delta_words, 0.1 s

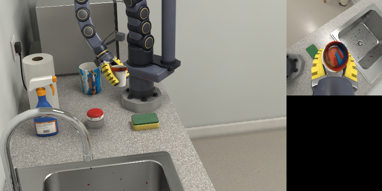R -89 567 1189, 55 76 -36, -54 -1 -84, 38. Camera 816, -1 47 88, 100 2 0

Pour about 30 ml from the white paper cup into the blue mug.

R left 44 up 19 away 22 cw 9 close 5
